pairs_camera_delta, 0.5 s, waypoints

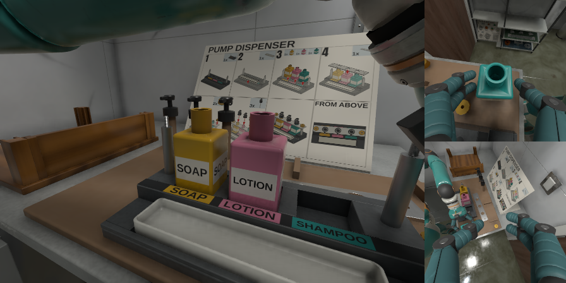R 365 -298 47, -44 54 72, 66 -35 66, 38, tips 0 -28 145, 12 26 147, -12 26 147. L 221 64 89, 67 74 0, -32 28 -90, 65, tips 0 42 145, 12 -41 147, -12 -41 147. Base. Head 4 17. Camera 166, 0 -95 -30

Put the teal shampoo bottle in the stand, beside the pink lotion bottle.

R: position x=+0 y=+0 z=+0 grip=+1 thumb thumb_x=+0 thumb_y=+0 thumb_z=+0 index index_x=+0 index_y=+0 index_z=+0 middle middle_x=+0 middle_y=+0 middle_z=+0 | L: position x=+0 y=+0 z=+0 grip=-35 thumb thumb_x=+0 thumb_y=-28 thumb_z=-5 index index_x=+0 index_y=+23 index_z=-3 middle middle_x=+0 middle_y=+23 middle_z=-3 | base forward=+0 left=+0 turn_left=+0.0
